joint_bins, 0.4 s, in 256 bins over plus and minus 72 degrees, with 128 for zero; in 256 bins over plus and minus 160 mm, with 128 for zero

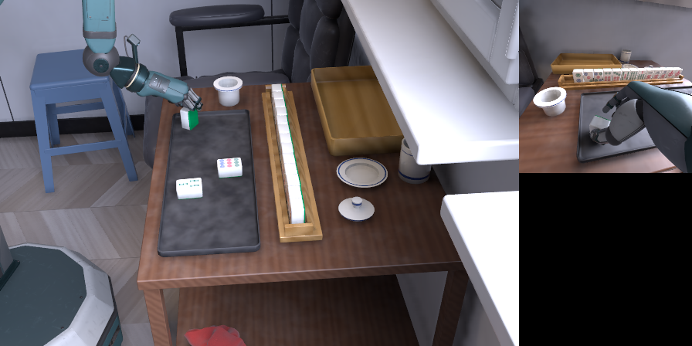R joints -23 71 117 -58 51, 501 227 66, 16 58 -80, 96 -26 0, 24, tips 15 20 125, 15 75 125, 7 43 74. Torso joints 734. Camera 930 -972 779, -17 79 -59, 98 19 -3

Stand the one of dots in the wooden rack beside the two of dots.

128 132 125 127 128 58 128 128 128 127 128 128 128 128 128 128
